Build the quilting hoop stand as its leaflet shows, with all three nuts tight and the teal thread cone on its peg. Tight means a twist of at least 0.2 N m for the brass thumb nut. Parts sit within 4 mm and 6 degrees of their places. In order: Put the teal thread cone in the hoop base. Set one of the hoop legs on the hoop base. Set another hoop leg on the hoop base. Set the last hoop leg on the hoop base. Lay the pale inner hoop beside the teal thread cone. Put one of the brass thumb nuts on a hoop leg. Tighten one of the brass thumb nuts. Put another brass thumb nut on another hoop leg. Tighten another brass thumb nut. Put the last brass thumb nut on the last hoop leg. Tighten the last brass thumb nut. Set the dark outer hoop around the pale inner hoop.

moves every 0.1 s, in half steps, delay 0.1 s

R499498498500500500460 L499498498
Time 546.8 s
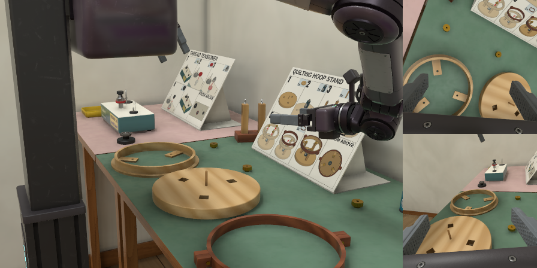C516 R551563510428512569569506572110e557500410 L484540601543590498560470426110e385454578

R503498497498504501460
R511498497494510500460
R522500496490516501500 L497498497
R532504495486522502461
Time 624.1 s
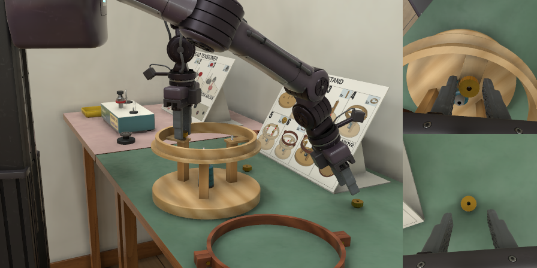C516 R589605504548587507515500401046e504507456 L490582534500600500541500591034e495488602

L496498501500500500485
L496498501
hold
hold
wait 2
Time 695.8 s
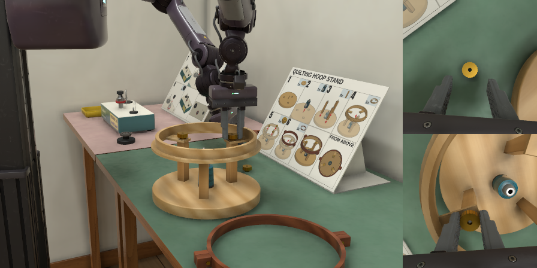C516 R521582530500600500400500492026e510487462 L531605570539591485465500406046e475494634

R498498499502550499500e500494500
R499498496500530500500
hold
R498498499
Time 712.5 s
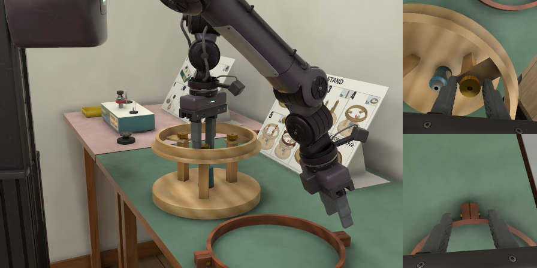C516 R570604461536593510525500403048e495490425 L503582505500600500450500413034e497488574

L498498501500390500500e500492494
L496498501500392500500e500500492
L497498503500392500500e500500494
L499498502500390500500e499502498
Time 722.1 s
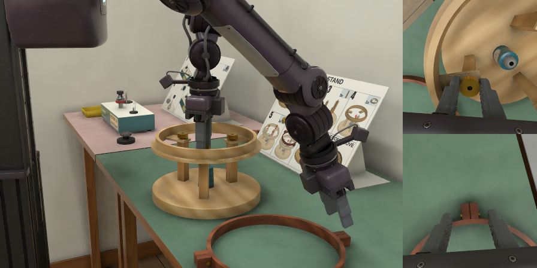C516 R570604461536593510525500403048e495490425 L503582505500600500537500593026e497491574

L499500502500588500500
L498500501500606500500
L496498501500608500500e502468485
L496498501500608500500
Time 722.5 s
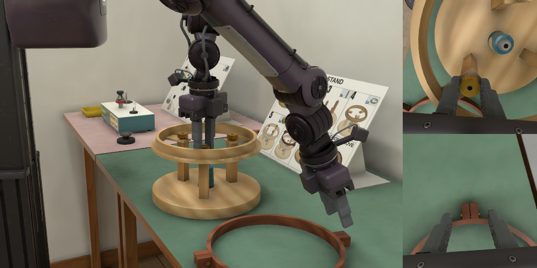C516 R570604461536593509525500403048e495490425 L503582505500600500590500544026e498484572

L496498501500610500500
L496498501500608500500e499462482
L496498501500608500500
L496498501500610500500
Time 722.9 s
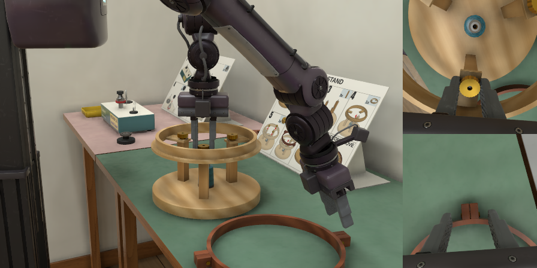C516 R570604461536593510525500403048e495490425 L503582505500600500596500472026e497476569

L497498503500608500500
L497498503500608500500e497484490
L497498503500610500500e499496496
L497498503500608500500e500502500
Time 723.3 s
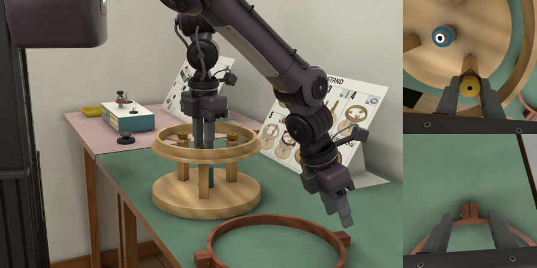C516 R570604461536593510525500403048e495490425 L503582505500600500534500406026e497472567

L497498503500608500500e500502500
L498498501500608500500e499502498
L498498501500608500500e500504500
L496498501500608500500e503508503
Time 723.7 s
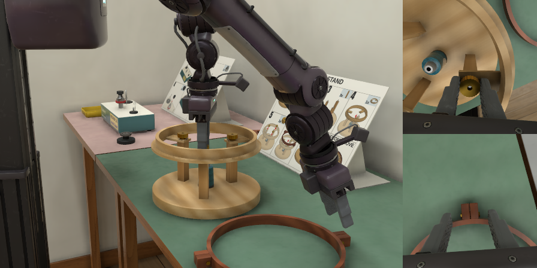C516 R570604461536593510525500403048e495490424 L503582505500600500453501412026e496472567

L496498501499608502500e499498498
L498498501499610502500e499496496
L496498501500610500500e500502500
L496498501500608500500e499500498
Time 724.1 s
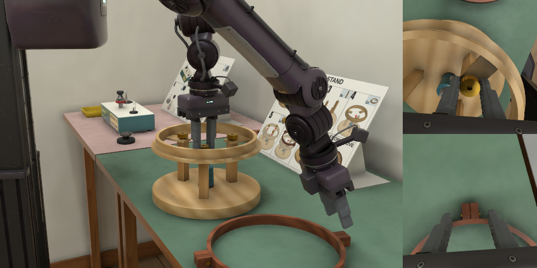C516 R570604461536593509525500403048e495490424 L503582505500600500406500465026e496472567

L497498503500608500500e500500500
L497498503500608500500e501504502
L498498501500608500500e503508503
L498498501501608502500e501500498
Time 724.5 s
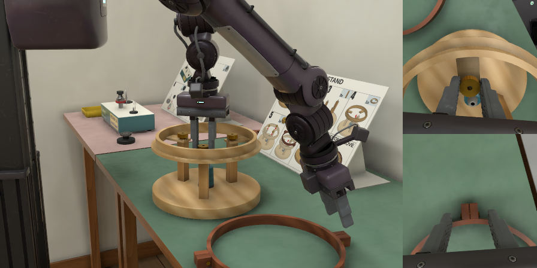C516 R570604461536593510525500403048e495490425 L503582505500600500411500546026e497472567

L498498501501602502500
L496498501500564500500
L497498503500522500500
hold
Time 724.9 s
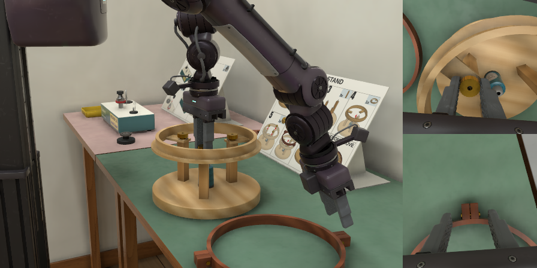C516 R570604461536593510525500403048e495490425 L503582505500600500452500588026e496469565

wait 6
L497498503500500500510
L497498503500500500508
hold
hold
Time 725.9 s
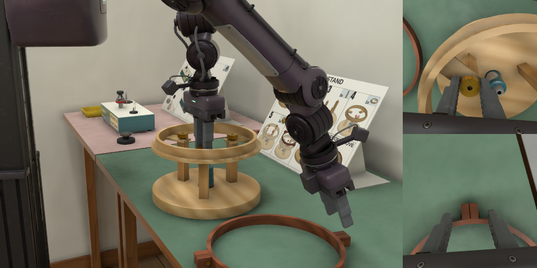C516 R570604461536593510525500403048e495490425 L503582505500600500452500588026e496469566

hold
hold
L498498501500476500500
L498498501500432500500
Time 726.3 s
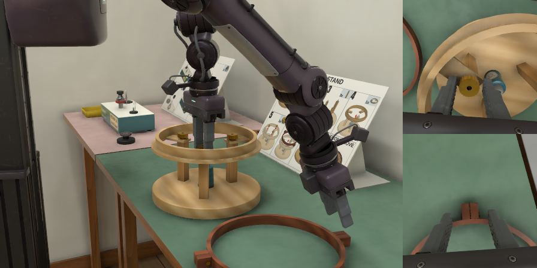C516 R570604461536593510525500403048e495490425 L503582505500600500446500584034e496470566

L497498503500400500500
L497500505499392498500
L499500502499392498500
L498498501500392500500
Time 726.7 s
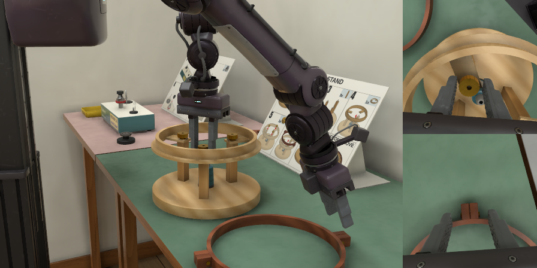C516 R570604461536593509525500403048e495490425 L503582505500600500402500520034e497478570

L496498501500392500500
L497500503500392500500
L499500502500390500500
L499498502500390500500e499520504
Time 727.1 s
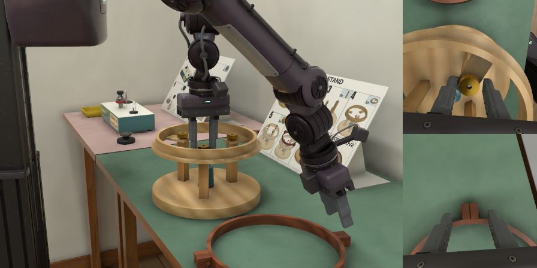C516 R570604461536593510525500403048e495490425 L503582505499600500414499450034e497486573

L497498503502392499500e499508498
L496498501502392499500e500498492
L496498499499392498500e499500498
L498498501499392498500e499498498
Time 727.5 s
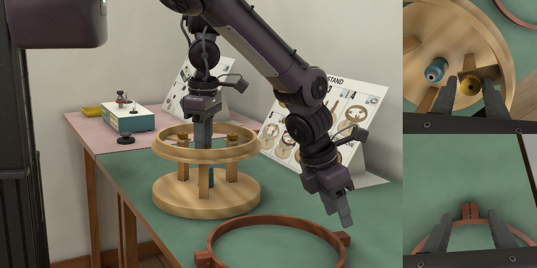C516 R570604461536593510525500403048e495490425 L503582505500600500490500401034e497487573

L499500502500392500500e499498498
L499498502500392500500e499502498
L497498503500392500500e499506498
L496498501500390500500e499504498
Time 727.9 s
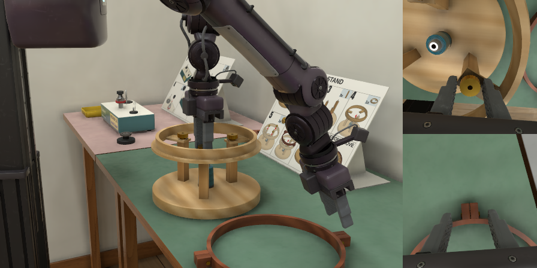C516 R570604461536593510525500403048e495490425 L503582505500600500559500419034e497487574

L496500501500390500500e499498498
L499498502500392500500e499502498
L499498502500392500500e500496494
L497500503500392500500e500496494
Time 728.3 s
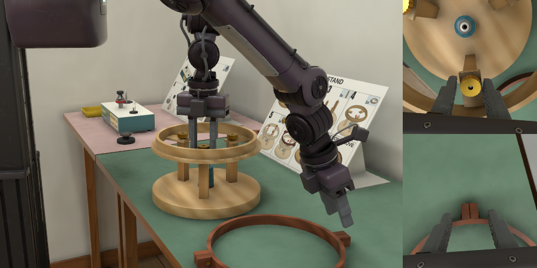C516 R570604461536593510525500403048e495490425 L503582505500600500600500500034e497487574

L496498501500392500500e499502498
L496498501500390500500e499506498
L499498502500390500500e499504498
L499498502500392500500
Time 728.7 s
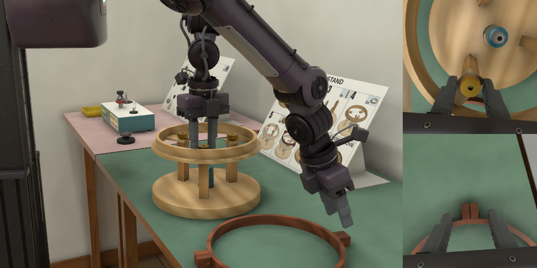C516 R570604461536593510525500403048e495490425 L503582505500600500567500574034e497487574

L499500502500416500500
L497500503500460500500
hold
hold
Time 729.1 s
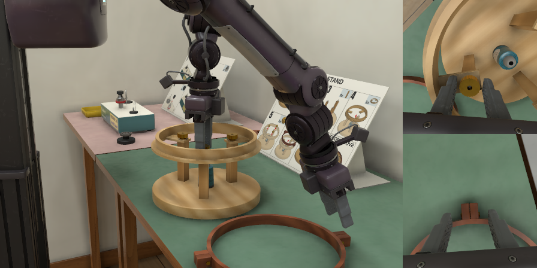C516 R570604461536593509525500403048e495490425 L503582505500600500534500594034e497491574

L496500501500502500484
hold
hold
hold
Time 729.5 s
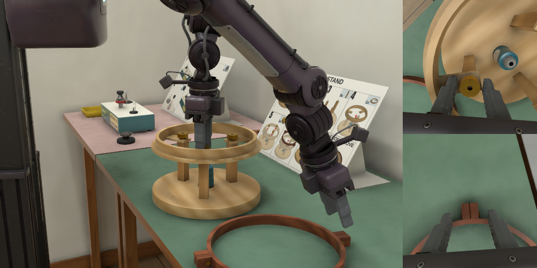C516 R570604461536593510525500403048e495490425 L503582505500600500535500594031e497491574

hold
hold
L497498503500524500500
L497498503500568500500e503476489
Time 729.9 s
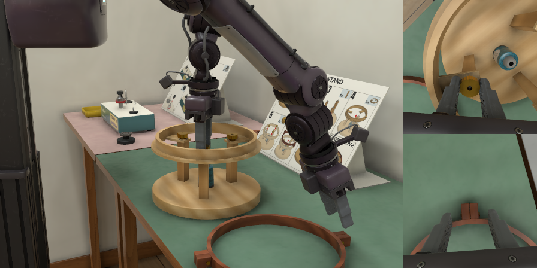C516 R570604461536593510525500403048e495490425 L503582505500600500542500591026e497490574

L497498503500600500500
L496498501500608500500
L496498501500608500500e500462485
L496498501500608500500
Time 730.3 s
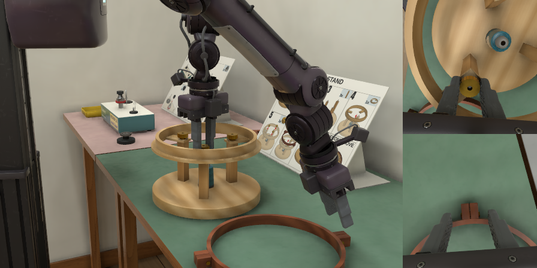C516 R570604461536593509525500403048e495490425 L503582505500600500594500534026e498482572

L496498501500610500500
L496498501500610500500
L496498501498608501500e494460481
L496498501498608501500
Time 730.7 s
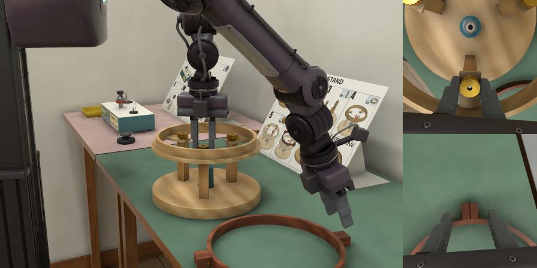C516 R570604461536593510525500403048e495490424 L503582505500600500588500453026e497474568

L497496503500608500500e497484489
L497498503500610500500e501504498
L497498503500610500500e499504498
L497498503500608500500e499502496
